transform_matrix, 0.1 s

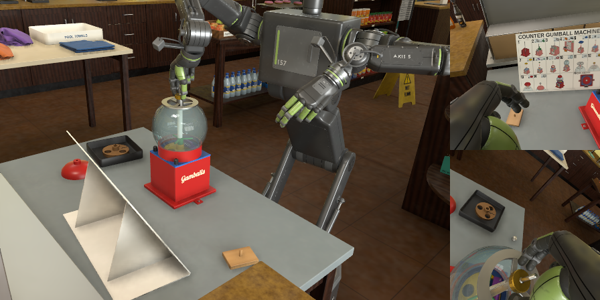R 435 -202 338, -1 1 -100, -48 -88 -1, 39, tips 15 19 124, 24 73 125, 6 74 125, -10 40 66, -22 39 59. L 380 147 341, -1 -51 -86, -100 0 1, 70, tips 15 -5 125, 24 -89 125, 6 -89 125, -10 -41 66, -21 -39 60. Base. Camera 1319 616 722, -73 -53 -43, -60 80 5
right matrix: 0.879 -0.476 -0.005 0.435 -0.476 -0.879 0.012 -0.202 -0.010 -0.008 -1.000 0.338; gripper: 0.039; thumb: 0.015 0.019 0.124; index: 0.024 0.073 0.125; middle: 0.006 0.074 0.125; ring: -0.010 0.040 0.066; little: -0.022 0.039 0.059
left matrix: 0.002 -1.000 -0.009 0.380 -0.862 0.002 -0.507 0.147 0.507 0.009 -0.862 0.341; gripper: 0.070; thumb: 0.015 -0.005 0.125; index: 0.024 -0.089 0.125; middle: 0.006 -0.089 0.125; ring: -0.010 -0.041 0.066; little: -0.021 -0.039 0.060
base: 0.000 0.000 0.000

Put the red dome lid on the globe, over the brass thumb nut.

right matrix: 0.883 -0.468 -0.007 0.438 -0.468 -0.883 0.011 -0.204 -0.011 -0.006 -1.000 0.369; gripper: 0.032; thumb: 0.016 0.027 0.123; index: 0.024 0.070 0.125; middle: 0.006 0.070 0.124; ring: -0.010 0.040 0.064; little: -0.022 0.039 0.058
left matrix: 0.002 -1.000 -0.008 0.380 -0.862 0.002 -0.506 0.146 0.506 0.008 -0.862 0.341; gripper: 0.069; index: 0.023 -0.088 0.125; middle: 0.006 -0.090 0.125; little: -0.022 -0.039 0.060
